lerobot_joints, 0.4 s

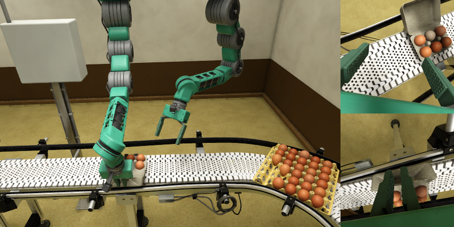R joints -2 13 25 49 45 -125 -133, 477 -215 91, -24 1 -97, -1 -100 0, 14. L joints -47 -36 9 123 13 -69 -151, 285 -33 169, 48 -38 -79, -61 -79 0, 104. Torso joints 249. Base. Camera 1115 -31 775, -86 1 -50, 3 100 -3
{"right_j1.pos": -2.1, "right_j2.pos": 12.5, "right_j3.pos": 25.1, "right_j4.pos": 48.6, "right_j5.pos": 44.7, "right_j6.pos": -125.0, "right_j7.pos": -133.1, "right_grip.pos": 13, "left_j1.pos": -46.5, "left_j2.pos": -35.6, "left_j3.pos": 8.8, "left_j4.pos": 122.9, "left_j5.pos": 12.9, "left_j6.pos": -69.1, "left_j7.pos": -151.0, "left_grip.pos": 100, "t1.pos": 248.8, "forward.pos": 0.0, "left.pos": 0.0, "turn_left.pos": 0.0}

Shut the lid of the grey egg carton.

{"right_j1.pos": -2.2, "right_j2.pos": 12.8, "right_j3.pos": 23.2, "right_j4.pos": 48.2, "right_j5.pos": 42.7, "right_j6.pos": -121.8, "right_j7.pos": -135.5, "right_grip.pos": 13, "left_j1.pos": -46.5, "left_j2.pos": -35.6, "left_j3.pos": 8.8, "left_j4.pos": 122.9, "left_j5.pos": 12.9, "left_j6.pos": -69.1, "left_j7.pos": -151.0, "left_grip.pos": 100, "t1.pos": 248.8, "forward.pos": 0.0, "left.pos": 0.0, "turn_left.pos": 0.0}
